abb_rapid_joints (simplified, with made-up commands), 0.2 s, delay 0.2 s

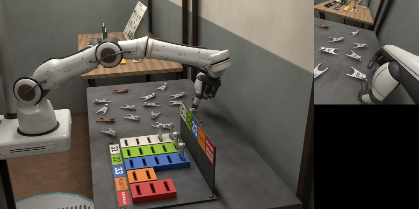R joints 15 60 41 -103 -114 136, 725 -23 44, -30 12 -95, 33 94 1, 30, tips 23 31 156, 23 102 157, 9 62 105, -14 57 94, -30 55 84. Torso joints 391. Base. Camera 290 -1461 665, 17 91 -38, 98 -20 -2
MoveAbsJ [14.6,60.2,40.5,-103.3,-114.0,135.9], v10, fine, tool0;
g_MoveTo 29.7;
Set_thumb [23.4,30.9,155.6];
Set_index [23.1,102.1,157.3];
Set_middle [8.8,61.6,105.4];
Set_ring [-14.1,57.3,93.8];
Set_little [-29.9,55.3,84.4];
Set_torso [391.2];
Set_base [0.0,0.0,0.0];

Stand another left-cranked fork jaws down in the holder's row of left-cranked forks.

MoveAbsJ [13.9,62.5,38.7,-102.7,-113.4,137.3], v50, fine, tool0;
g_MoveTo 29.6;
Set_index [23.1,102.2,156.9];
Set_middle [8.8,61.6,105.5];
Set_ring [-14.2,57.3,93.4];
Set_little [-29.5,55.3,84.4];
Set_base [-0.1,-0.1,0.0];
